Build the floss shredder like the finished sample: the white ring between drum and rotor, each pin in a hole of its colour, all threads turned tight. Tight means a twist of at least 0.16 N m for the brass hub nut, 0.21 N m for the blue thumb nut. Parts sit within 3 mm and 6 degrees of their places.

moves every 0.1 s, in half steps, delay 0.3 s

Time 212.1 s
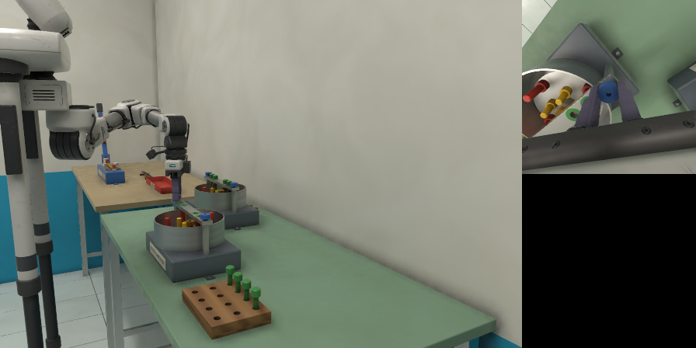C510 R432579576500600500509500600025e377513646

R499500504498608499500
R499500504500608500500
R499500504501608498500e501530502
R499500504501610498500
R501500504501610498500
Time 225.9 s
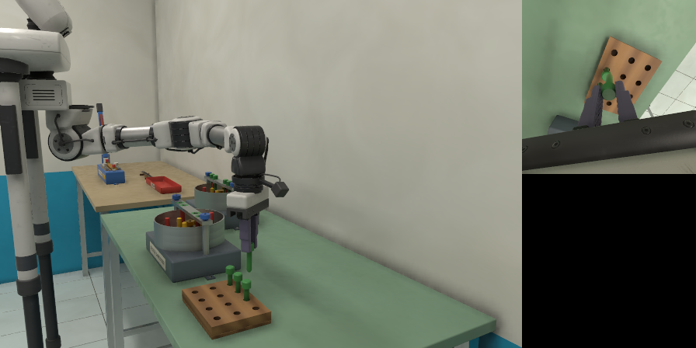C510 R492579468500600500457500410020e448523544

R450458586501504502500
R449462590499504502500
R449466590499506502500
R449468592
R449472592501504502500
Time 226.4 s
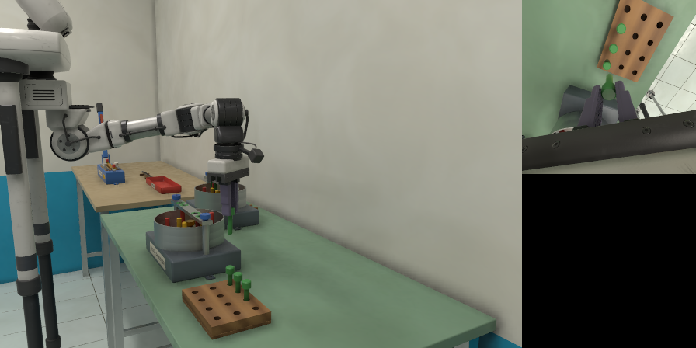C510 R480565489501600500453500412020e448515570

R448478594501504502500
R448486594501506502500
R449496592499506502500
R454514579499504502500
R465532561
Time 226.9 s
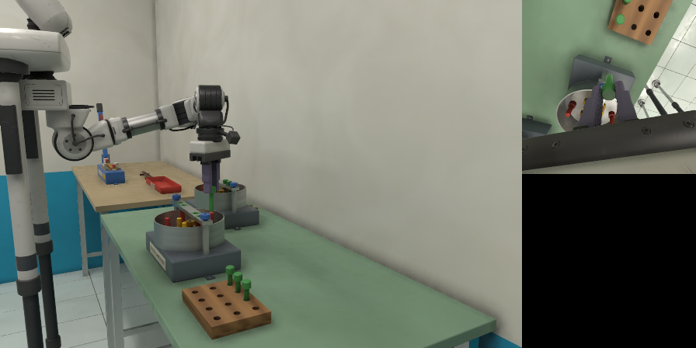C510 R467558513501600500450500413020e440510595

R480538536501502502500
R492532514
R499518504
hold
hold
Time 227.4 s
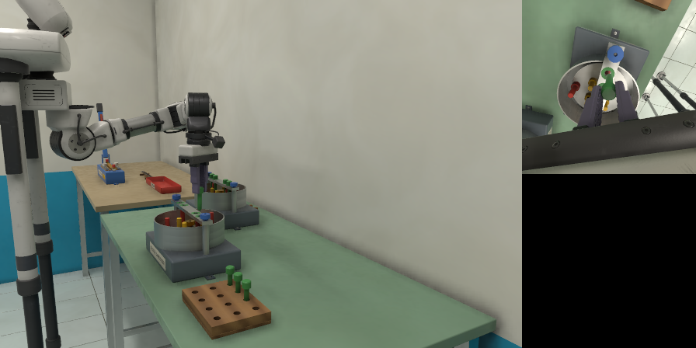C510 R458563529500600500447500415020e430514613

hold
R501502502
R501506504
R501510504
R499516502
R500524500
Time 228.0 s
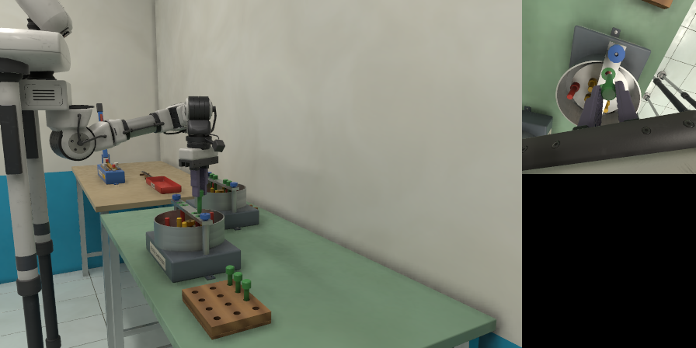C510 R458565529500600500447500415020e430515614

R500534500
R500542500501500498500
R500546500
R500540500
R499532502
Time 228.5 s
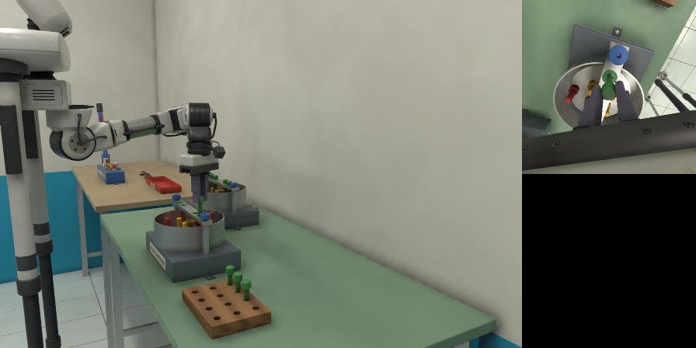C510 R458570529499600500447500415020e430518614

R499518502
hold
hold
R500502500499500502511
hold
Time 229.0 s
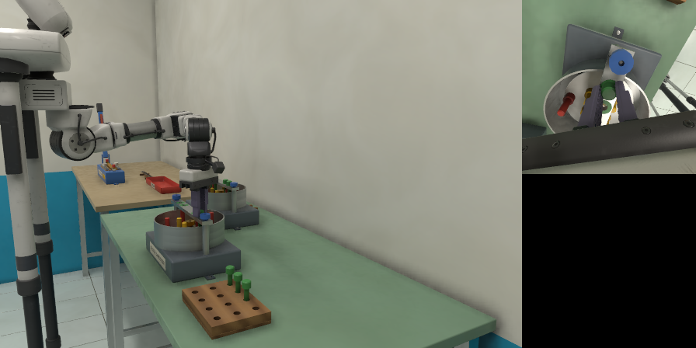C510 R458579529500600500447500415020e430522615

R499502502500500500500
hold
R501500502
hold
R500488500
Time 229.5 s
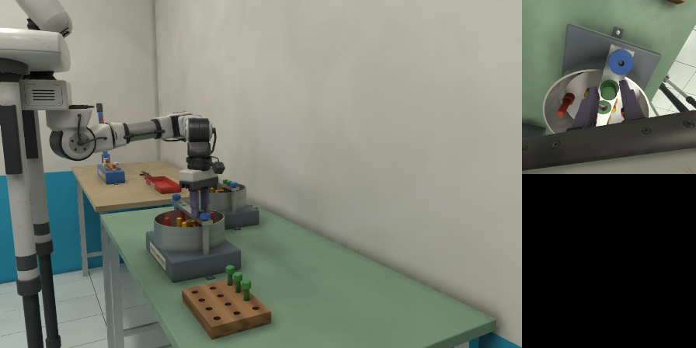C510 R458579529500600500447500415030e430522615

R501466498
R507450489
R516450471
R528468448
R541494424500498500500
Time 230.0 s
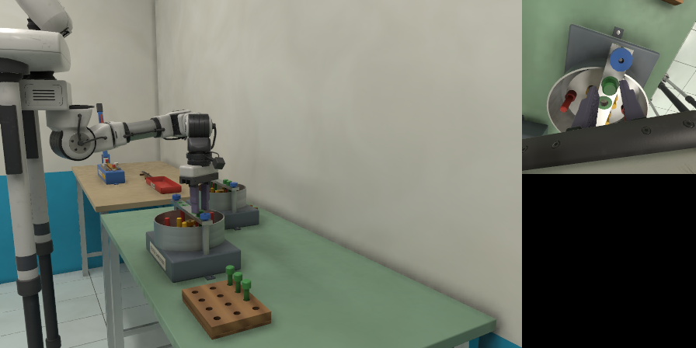C510 R458575529500600500447500415031e430521615

R549516410
R552530404
R552534404501498498500
R552536406
R551538408
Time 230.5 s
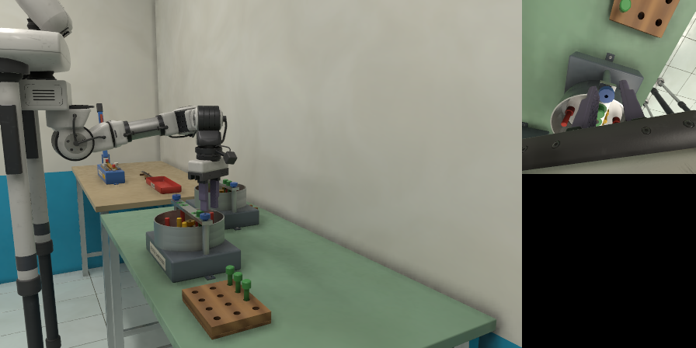C510 R467571512500600500448500415031e439517600

R551542408498498499500
R553546411
R551548410499498498500
R547552417
R540554428
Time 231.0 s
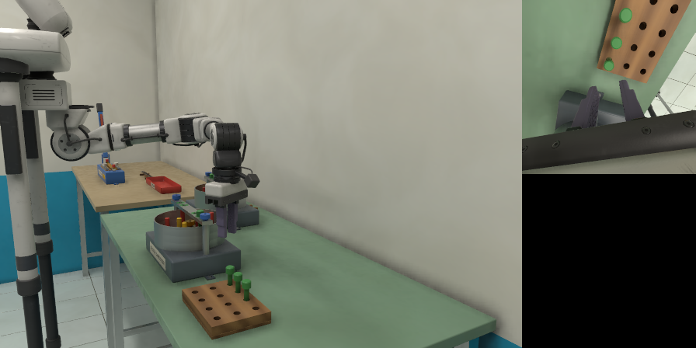C510 R481581488499600500449500414031e448522574

R530552450
R518544470
R509532488
hold
R502504501
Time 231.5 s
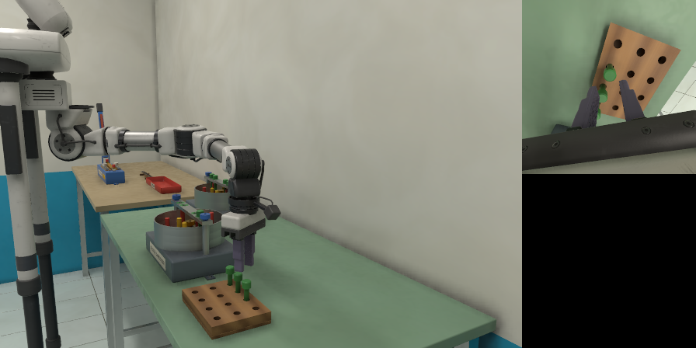C510 R491595470500600500450500413031e449530551

R502500501500498500500
hold
hold
hold
R500506500
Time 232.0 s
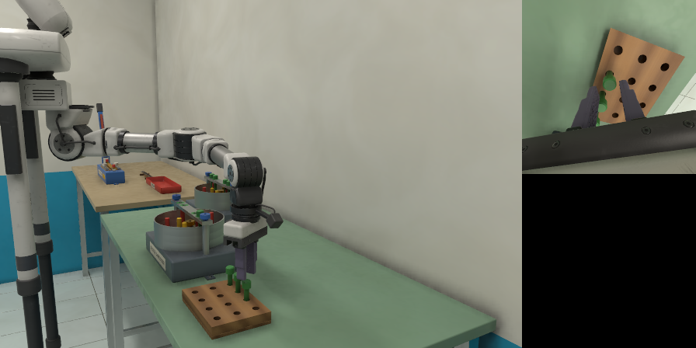C510 R492598469500600500450500413031e449532548

R501514498
R501528498
R500536500
R499526502
R500510500
hold
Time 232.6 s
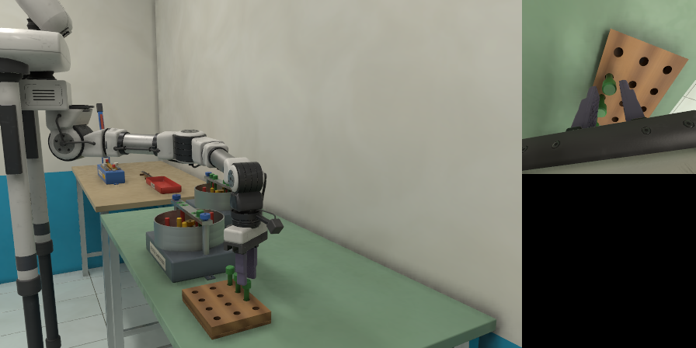C510 R492602469500600500451500413031e449533548

R498500499500500500479
hold
R500500500
hold
hold
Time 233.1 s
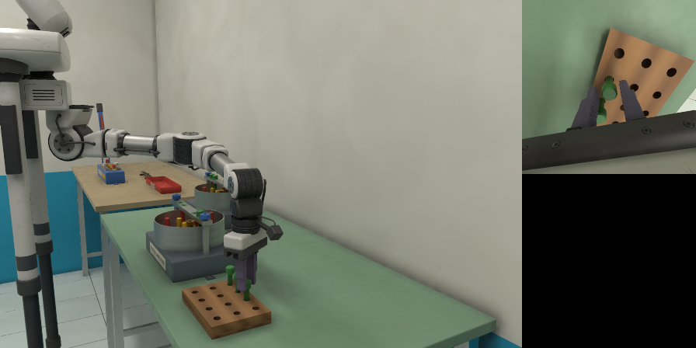C510 R491604469500600500451500413031e449535548

hold
hold
hold
R500478500
R499452502
R496422507
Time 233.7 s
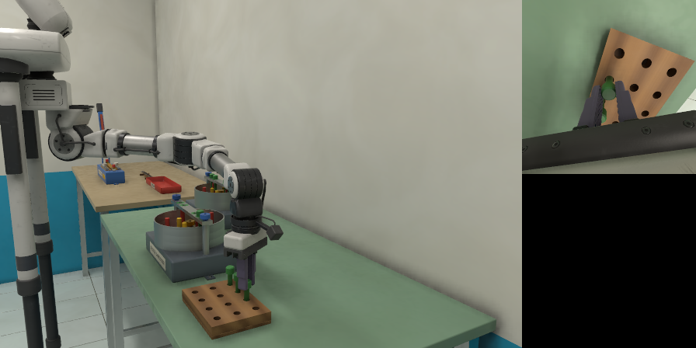C510 R492604469500600500451500413020e449535548

R492406514
R483402531
R473408547
R465420563500502500500e498462578
R460430572e494468585
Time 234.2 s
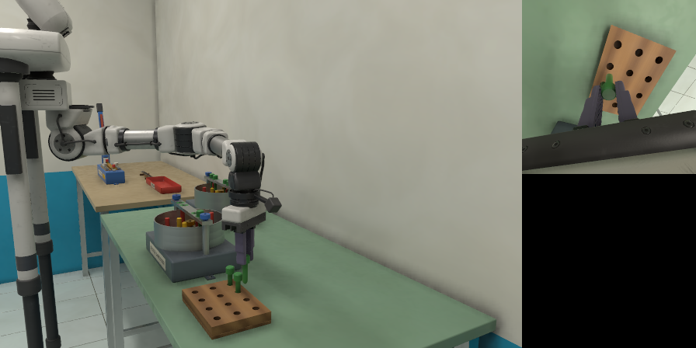C510 R490587471500600500450500413020e449528551

R456442579e491474587
R453450585501500502500e484474591
R452456588501502502500
R449462590
R449466592
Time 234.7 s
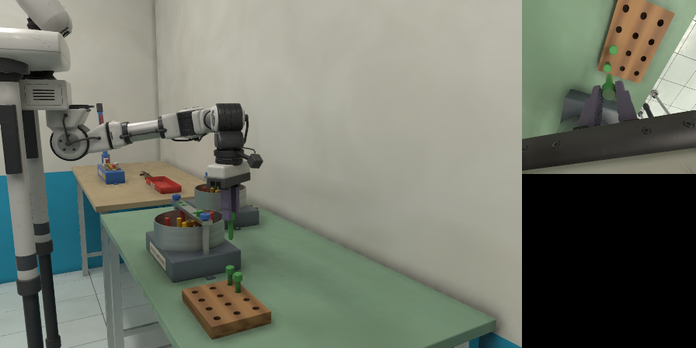C510 R481568489501600500450500414020e448518570

R448470594499502502500
R448474594
R448478594
R448486594501502502500
R450498592
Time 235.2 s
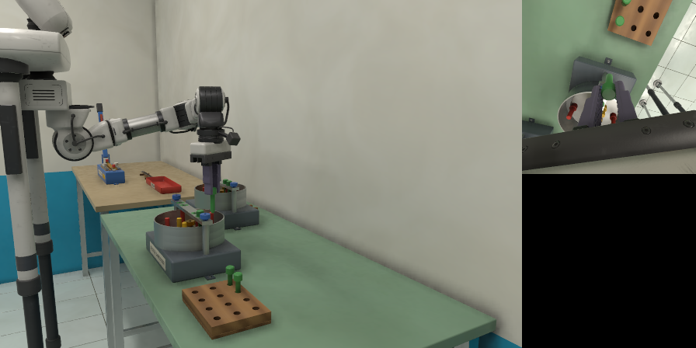C510 R467558512501600499448500414020e441512595

R459522576
R469542556
R483544531
R493534512
R498520501
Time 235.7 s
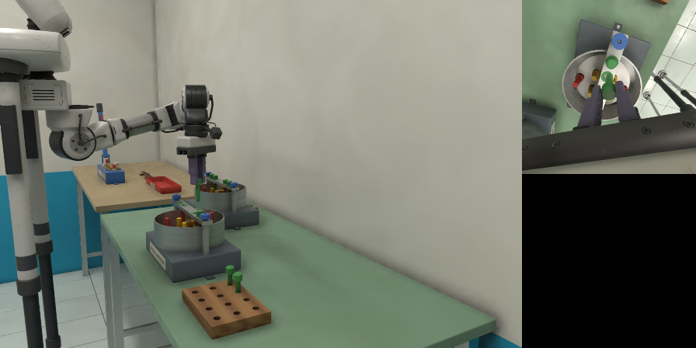C510 R455559534501600500447500415020e427514617

hold
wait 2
R502502501
R502504501
R500510500
R500516500
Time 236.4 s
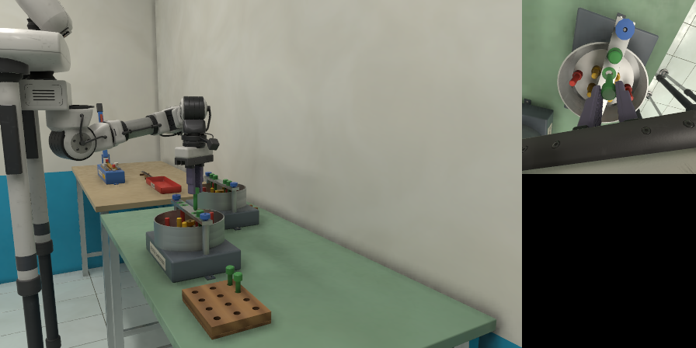C510 R453565537500600500447500415020e424518621

R499526502
R499534502
R500542500
R500546500
R500540500
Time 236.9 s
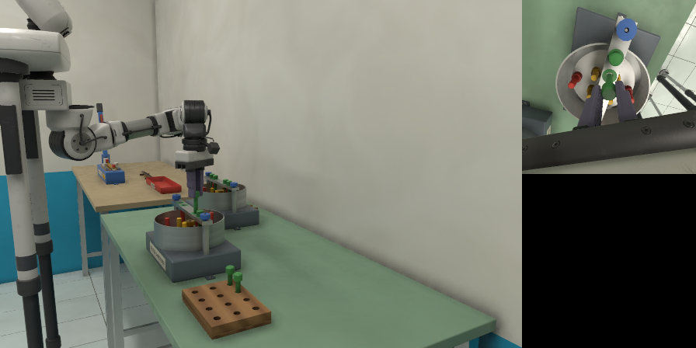C510 R454568537500600500447500415020e424519621

R500532500
R500518500
hold
hold
R500502500500500500511
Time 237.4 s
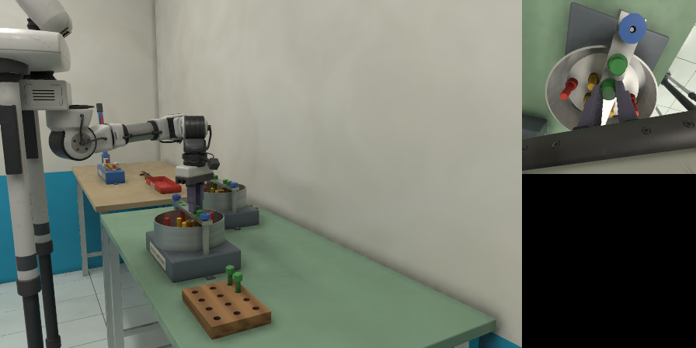C510 R454579537500600500447500415020e425525622

hold
hold
hold
R500488500
R500466500
R507448489
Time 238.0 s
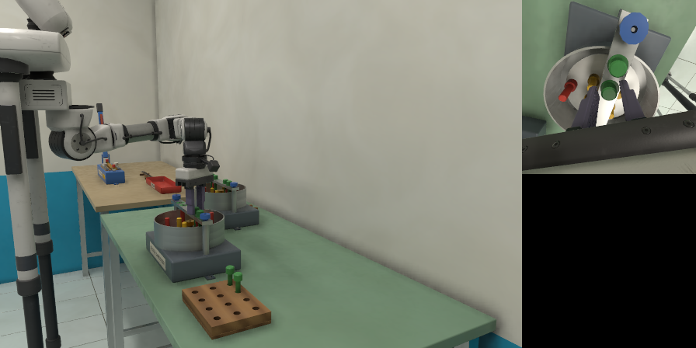C510 R454579537500600500447500415031e425525622

R518444470
R531458444
R544480421
R552502406500498500500
R553516402
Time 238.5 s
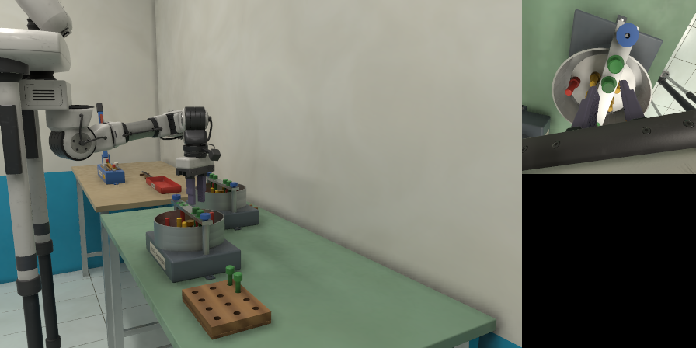C510 R455570534500600500447500415031e427520619

R553524402
R554530405499498498500
R554536407
R551540408
R549548410500498500500
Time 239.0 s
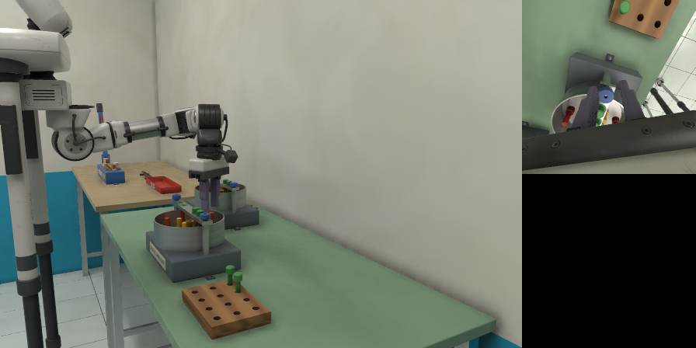C510 R468570511500600500448500414031e441519597

R549556416
R542566428499498498500
R533574445
R522570464
R513556481
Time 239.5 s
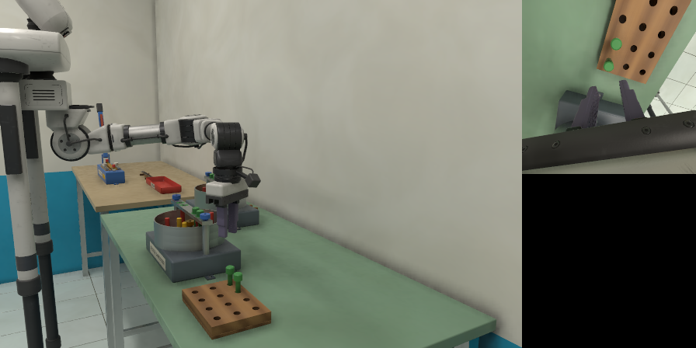C510 R481582488499600501450500414031e449524571

R506536493
R501516498
hold
hold
hold
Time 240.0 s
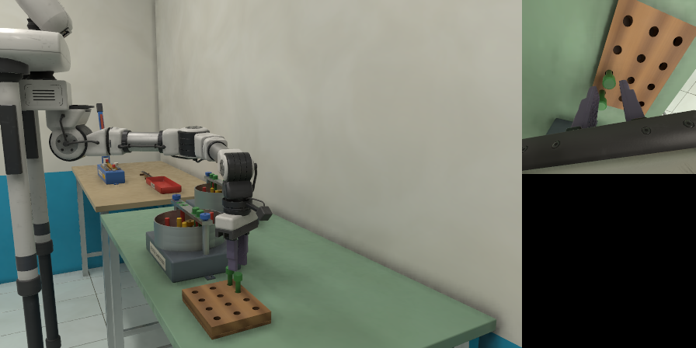C510 R486597479500600500450500413031e450532561

R502506501
R502514501500498500500
R500528500
R500536500
R500528500
hold
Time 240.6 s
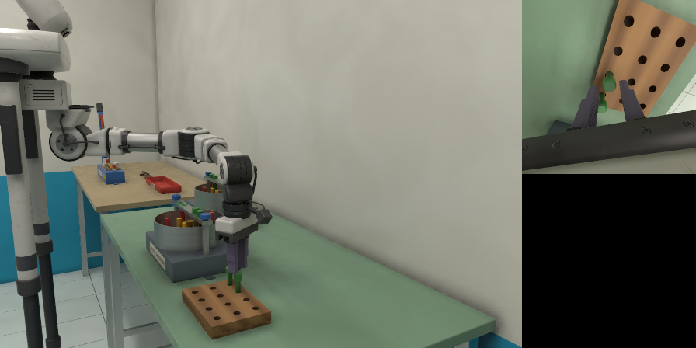C510 R486599479500600500451500413031e450533561

hold
R500500500500500500479
R500500500
hold
hold
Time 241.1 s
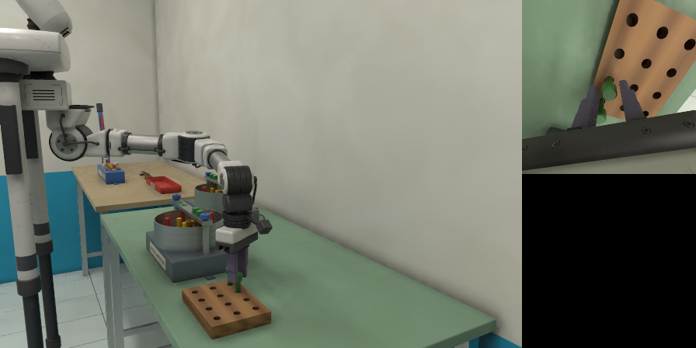C510 R486604479500600500451500413031e450535561

hold
hold
R500476500
R499448502
R499418504
R495400509
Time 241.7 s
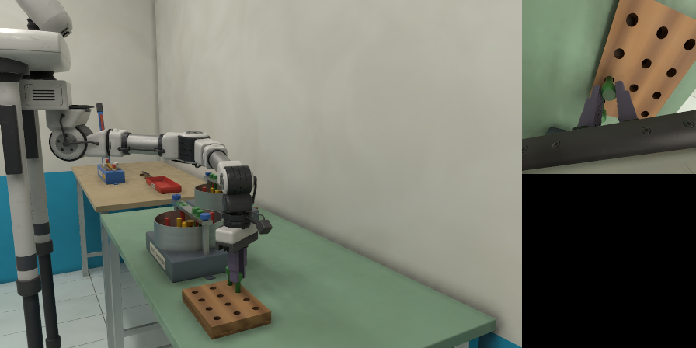C510 R486604479500600500451500413020e450535561

R486394521
R478398536e496454538
R472408552
R464418565501502502500
R459434576
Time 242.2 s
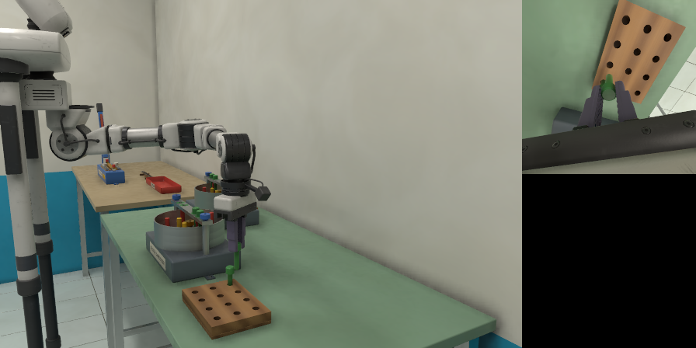C510 R485583481501600500451500413020e450525564

R453446585
R450460592499502502500
R448470596
R447480598
R445488597
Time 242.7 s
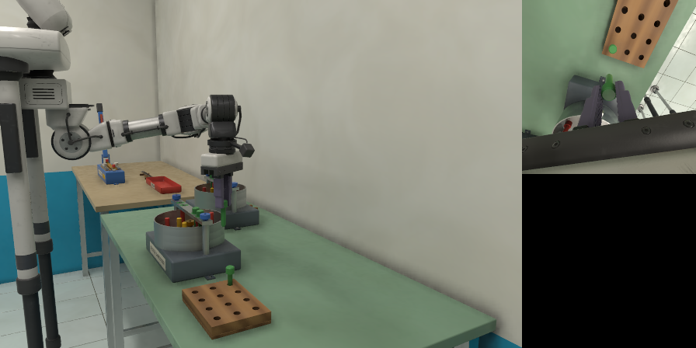C510 R475563498501600500450500413020e446515583

R445492599501502502500
R445496599
R446498600
R446502600500502500500e418498590
R446506600e403486590
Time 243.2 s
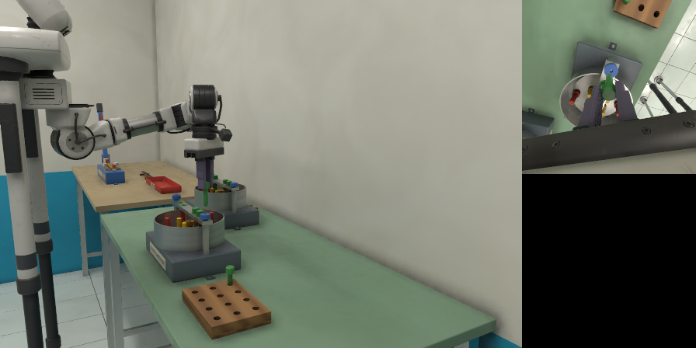C510 R461557524500600500449500414020e434514608

R447510598e402496581
R452518587
R461530570499502502500
R477532546
R490528522
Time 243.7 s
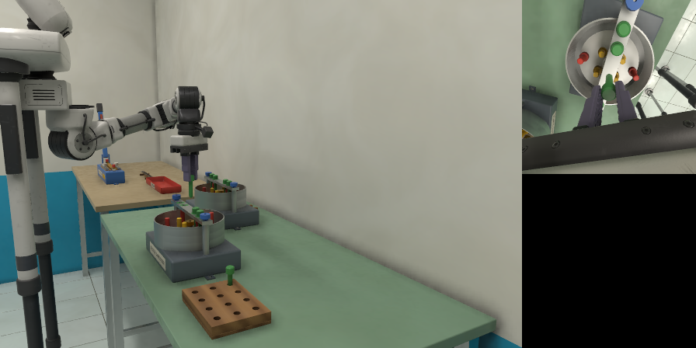C510 R447558549501600500448500415020e412513631

R497518505
hold
hold
hold
R500502500
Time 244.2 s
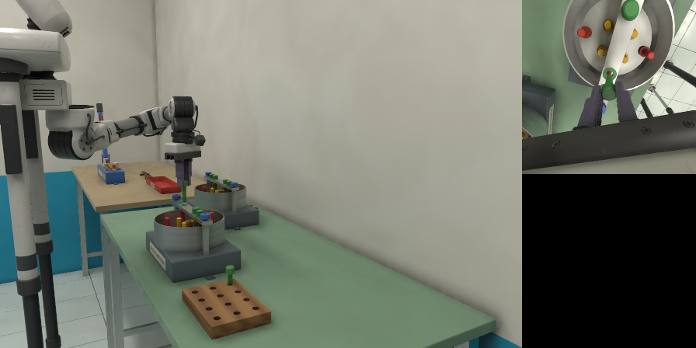C510 R441565560500600500447500415020e401519639

R498504501
R498510501
R500516500
R500526500
R500534500
R500542500
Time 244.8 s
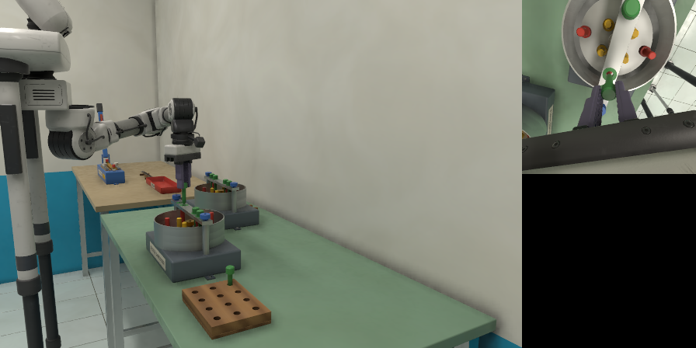C510 R441566560500600500447500415020e401520639

R500546500502500501500
R499542502
R499532502
R499516502
R499506502
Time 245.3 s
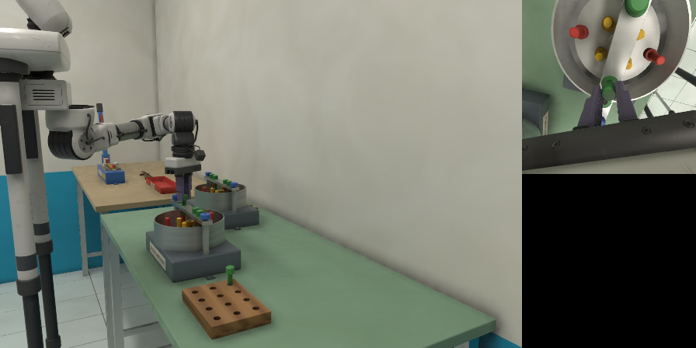C510 R441576560500600500447500415020e401525640

hold
hold
R499502502500500500512
hold
hold
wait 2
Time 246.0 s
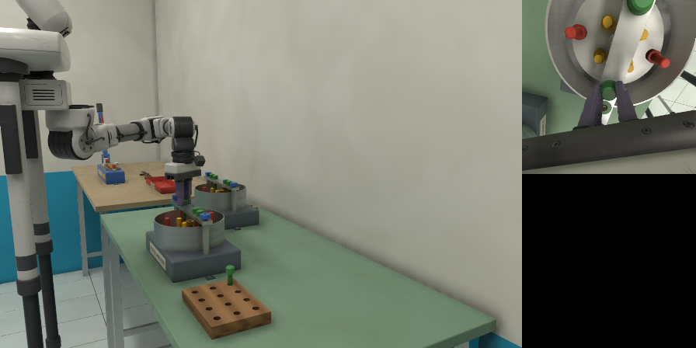C510 R441579560500600500447500415020e401527640

hold
R502490501
R502468501
R506448493
R512438478
R525444455500498500500
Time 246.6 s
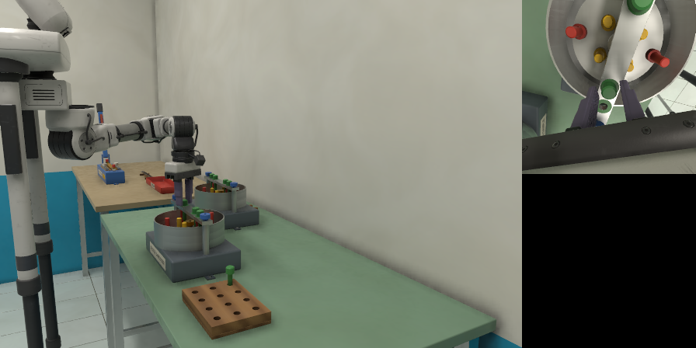C510 R441578560500600500447500415032e401526640

R538462429
R548484413
R551498408
R552506406500498500500
R552510406
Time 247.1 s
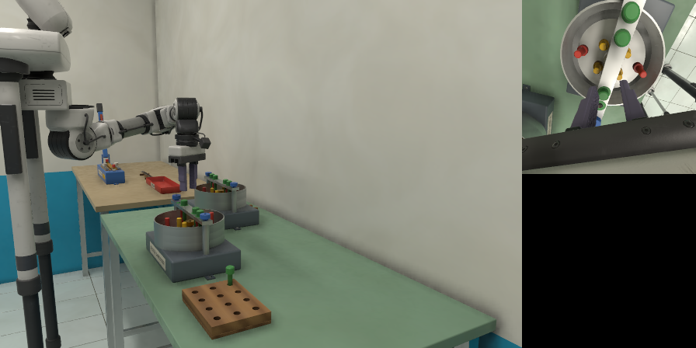C510 R447565549500600500448500415032e411518633

R552516406
R550520408
R549522410499498498500
R551526410
R550534412
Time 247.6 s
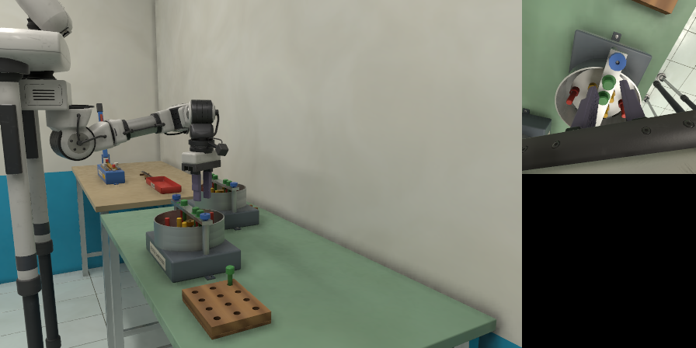C510 R461568525499600500449500414032e432516612

R548540413500498500500
R546550419
R542562426
R534572441
R526576457499498498500
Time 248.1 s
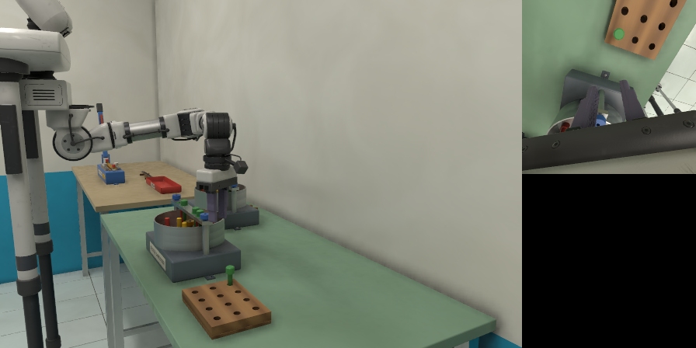C510 R474576501499600501450500413032e444519589

R517570474
R507558488
R503538497
hold
hold
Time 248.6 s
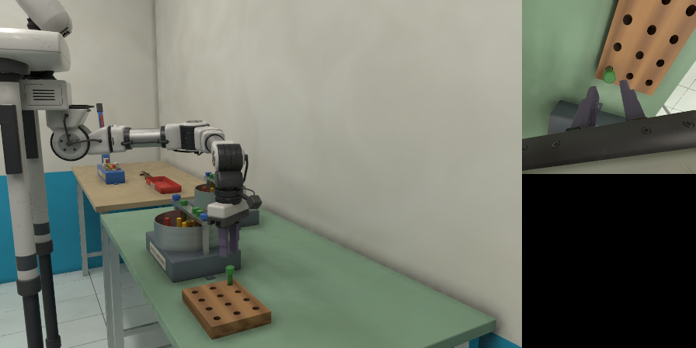C510 R481594489500600500451500413032e449528573

hold
R500500500
hold
R500506500
R502514501
R502528501
R500536500
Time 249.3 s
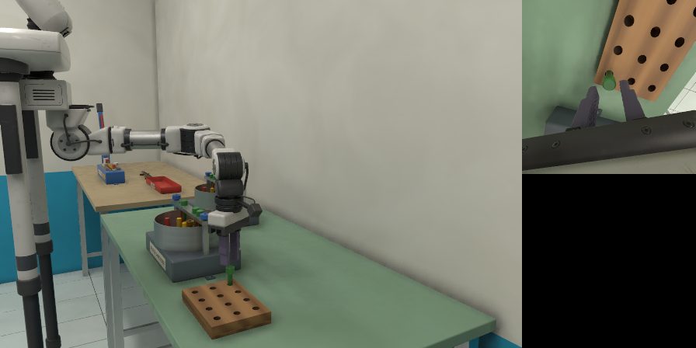C510 R481597489500600500451500413032e449530573

R498526499
R500510500
hold
R500500500500502500478
hold
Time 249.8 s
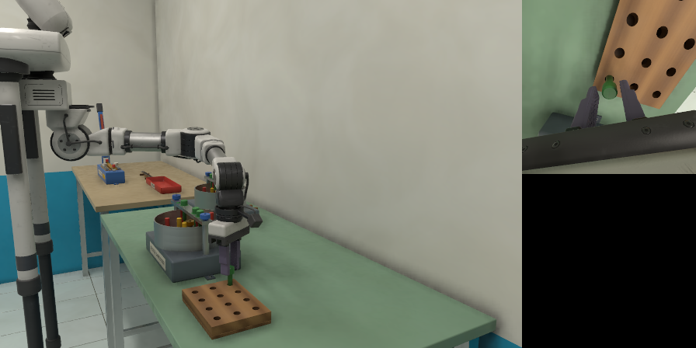C510 R481603489500600500451500413032e449533572

R500500500500500500500
hold
hold
hold
hold
